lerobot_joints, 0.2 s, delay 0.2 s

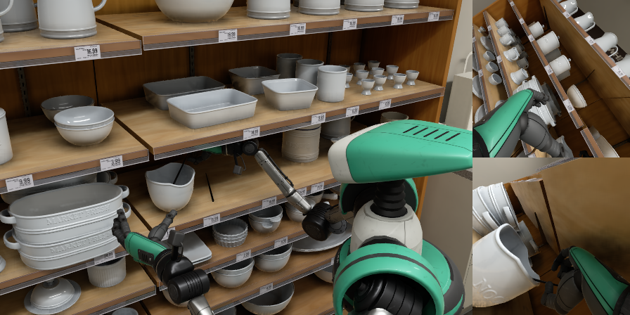R joints 31 32 12 106 43 -52 -32, 620 -376 144, 79 -15 -60, 60 41 69, 12, tips 18 28 107, 18 66 108, 6 43 74, -10 41 64, -21 39 59. L joints 35 45 -20 119 -124 25 -77, 542 97 212, 25 -95 17, -97 -25 2, 96, tips 15 12 123, 21 -106 124, 4 -106 125, -13 -107 122, -28 -104 102. Torso joints 317. Camera 146 952 760, 20 -89 -40, -97 -22 1
{"right_j1.pos": 31.4, "right_j2.pos": 31.5, "right_j3.pos": 11.7, "right_j4.pos": 106.1, "right_j5.pos": 43.1, "right_j6.pos": -52.0, "right_j7.pos": -31.9, "right_grip.pos": 13, "right_thumb_x.pos": 17.5, "right_thumb_y.pos": 27.7, "right_thumb_z.pos": 106.6, "right_index_x.pos": 17.7, "right_index_y.pos": 66.4, "right_index_z.pos": 108.0, "right_middle_x.pos": 6.2, "right_middle_y.pos": 43.5, "right_middle_z.pos": 73.6, "right_ring_x.pos": -9.6, "right_ring_y.pos": 40.9, "right_ring_z.pos": 64.4, "right_little_x.pos": -21.2, "right_little_y.pos": 38.6, "right_little_z.pos": 58.8, "left_j1.pos": 34.6, "left_j2.pos": 45.3, "left_j3.pos": -20.2, "left_j4.pos": 118.8, "left_j5.pos": -124.4, "left_j6.pos": 25.4, "left_j7.pos": -77.3, "left_grip.pos": 100, "left_thumb_x.pos": 15.0, "left_thumb_y.pos": 12.0, "left_thumb_z.pos": 123.1, "left_index_x.pos": 21.1, "left_index_y.pos": -105.6, "left_index_z.pos": 124.2, "left_middle_x.pos": 4.0, "left_middle_y.pos": -106.2, "left_middle_z.pos": 125.3, "left_ring_x.pos": -12.6, "left_ring_y.pos": -106.9, "left_ring_z.pos": 121.5, "left_little_x.pos": -28.2, "left_little_y.pos": -104.4, "left_little_z.pos": 102.2, "t1.pos": 316.9}

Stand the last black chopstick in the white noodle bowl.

{"right_j1.pos": 29.9, "right_j2.pos": 31.7, "right_j3.pos": 12.7, "right_j4.pos": 107.1, "right_j5.pos": 46.0, "right_j6.pos": -50.8, "right_j7.pos": -33.6, "right_grip.pos": 14, "right_thumb_x.pos": 17.7, "right_thumb_y.pos": 26.9, "right_thumb_z.pos": 106.7, "right_index_x.pos": 17.7, "right_index_y.pos": 67.4, "right_index_z.pos": 108.0, "right_middle_x.pos": 6.3, "right_middle_y.pos": 43.4, "right_middle_z.pos": 74.0, "right_ring_x.pos": -9.6, "right_ring_y.pos": 39.9, "right_ring_z.pos": 65.7, "right_little_x.pos": -21.2, "right_little_y.pos": 38.8, "right_little_z.pos": 59.4, "left_j1.pos": 34.5, "left_j2.pos": 45.3, "left_j3.pos": -20.2, "left_j4.pos": 118.8, "left_j5.pos": -124.5, "left_j6.pos": 25.4, "left_j7.pos": -77.3, "left_grip.pos": 100, "left_thumb_x.pos": 15.0, "left_thumb_y.pos": 12.0, "left_thumb_z.pos": 123.1, "left_index_x.pos": 21.1, "left_index_y.pos": -105.6, "left_index_z.pos": 124.2, "left_middle_x.pos": 4.0, "left_middle_y.pos": -106.2, "left_middle_z.pos": 125.3, "left_ring_x.pos": -12.6, "left_ring_y.pos": -106.9, "left_ring_z.pos": 121.5, "left_little_x.pos": -28.2, "left_little_y.pos": -104.4, "left_little_z.pos": 102.2, "t1.pos": 316.9}
